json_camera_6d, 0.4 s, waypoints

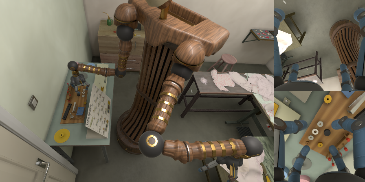R -547 -27 1458, -4 65 76, -99 -10 4, 85, tips 0 -53 179, 53 0 179, 0 52 178, -53 0 179. L 448 401 845, -10 60 79, -90 28 -32, 195, tips 0 110 179, 110 0 179, 0 -110 179, -110 0 179. Base. Camera 1339, 10 -60 -79
{"right": {"position": [-0.547, -0.027, 1.458], "rotation": [-0.099, 0.750, -0.654, -0.994, -0.099, 0.037], "gripper": 0.085, "thumb": [0.000, -0.053, 0.179], "index": [0.053, 0.000, 0.179], "middle": [0.000, 0.052, 0.178], "ring": [-0.053, 0.000, 0.179]}, "left": {"position": [0.448, 0.401, 0.845], "rotation": [0.415, 0.749, -0.516, -0.905, 0.279, -0.322], "gripper": 0.195, "thumb": [0.000, 0.110, 0.179], "index": [0.110, 0.000, 0.179], "middle": [0.000, -0.110, 0.179], "ring": [-0.110, 0.000, 0.179]}, "base": [0.000, 0.000, 0.000]}

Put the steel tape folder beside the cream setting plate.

{"right": {"position": [-0.542, 0.093, 1.384], "rotation": [-0.494, 0.606, -0.623, -0.867, -0.392, 0.306], "gripper": 0.085, "thumb": [0.000, -0.052, 0.179], "index": [0.052, 0.000, 0.179], "middle": [0.000, 0.052, 0.178], "ring": [-0.052, 0.000, 0.178]}, "left": {"position": [0.449, 0.401, 0.845], "rotation": [0.415, 0.749, -0.516, -0.905, 0.279, -0.321], "gripper": 0.195, "thumb": [0.000, 0.110, 0.179], "index": [0.110, 0.000, 0.179], "middle": [0.000, -0.110, 0.179], "ring": [-0.110, 0.000, 0.179]}, "base": [0.000, 0.000, 0.000]}
